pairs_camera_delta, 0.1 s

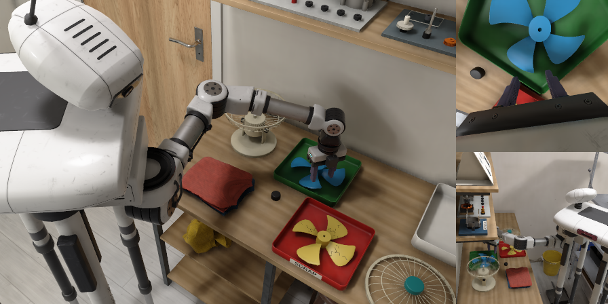R 308 77 1354, 0 74 68, 96 -20 22, 53. Base. Camera 1059, 0 -73 -69

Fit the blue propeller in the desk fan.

position x=+6 y=-37 z=+39 rotation rx=+0.6 ry=-2.0 rz=-1.9
